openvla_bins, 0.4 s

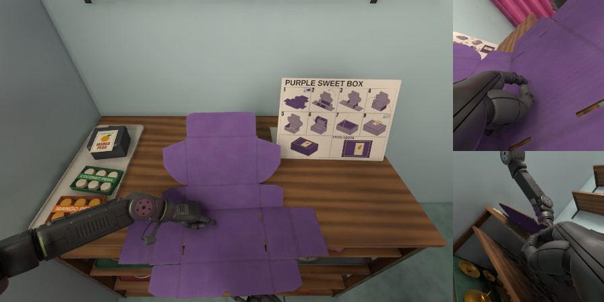R 50 409 571, -65 19 74, -58 -76 -31, 0, tips 28 66 80, 18 90 104, 4 33 54, -8 31 50, -18 32 46. L -91 232 664, 20 65 74, -95 30 0, 0, tips 27 -66 79, 25 -98 99, 5 -34 54, -8 -31 50, -18 -31 46. Base. Camera 1472, 0 -69 -72

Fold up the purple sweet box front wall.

130 86 104 121 118 99 0 128 128 128 128 128 128 128 128 128 128 128 128 128 128 128 128 129 128 128 128 128 0 128 128 128 128 131 129 128 128 128 128 128 128 128 128 128 128 128 128
